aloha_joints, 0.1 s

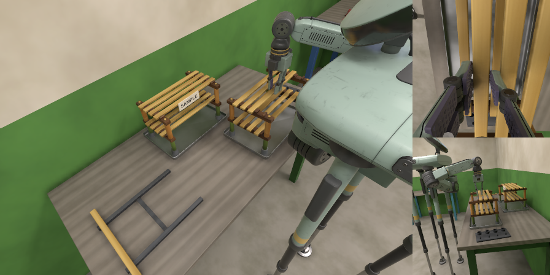R joints 98 106 -64 124 118 -102 -67, 521 -182 991, 0 0 -100, 99 16 0, 24. Torso joints 615. Base. Camera 40 485 1552, 58 -37 -73, -61 -78 -10
[1.711, 1.848, -1.110, 2.160, 2.067, -1.776, -1.164, 0.20, 0.615, 0.000, 0.000, 0.000]

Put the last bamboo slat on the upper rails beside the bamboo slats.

[1.707, 1.859, -1.089, 2.142, 2.085, -1.793, -1.165, 0.30, 0.615, 0.000, 0.000, 0.000]
